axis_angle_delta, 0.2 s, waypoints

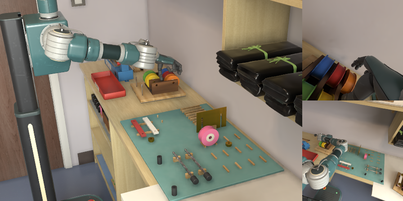R 622 155 102, 21 -1 -98, 97 -7 21, 81, tips 15 -1 124, 24 95 125, 6 95 125, -10 40 66, -22 39 60. Base. Camera -57 -1569 833, 28 86 -43, 94 -33 -4

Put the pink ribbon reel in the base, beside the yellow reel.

position: -1.4 -10.1 2.0; rotation: -0.86 0.51 -0.08 0.7; gripper: 8.2; thumb: 0.0 -0.1 0.0; middle: 0.0 0.0 0.0; ring: 0.0 0.0 0.0; little: 0.0 0.0 0.0
base: 0.0 0.0 0.0
